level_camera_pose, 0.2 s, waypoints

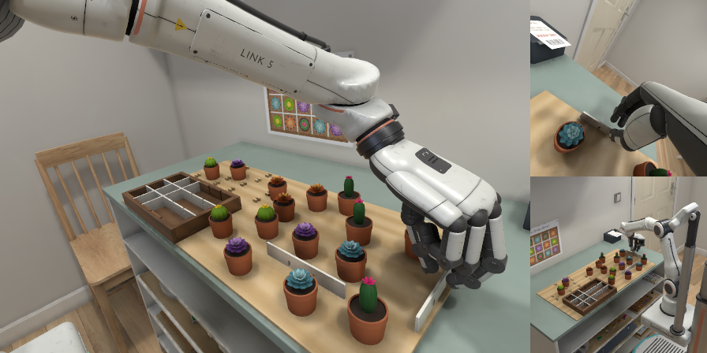R 227 309 342, 5 100 -5, 70 -7 -71, 13, tips 21 49 177, 33 83 178, 9 84 178, -14 57 94, -30 56 85. Base. Camera 375, -4 39 92, 99 10 0
R557577336505600495570493429013t500500500i500500500m500500500r500500500l500500500 B500500500

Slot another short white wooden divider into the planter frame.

R557579335504600495569494428013l500501499
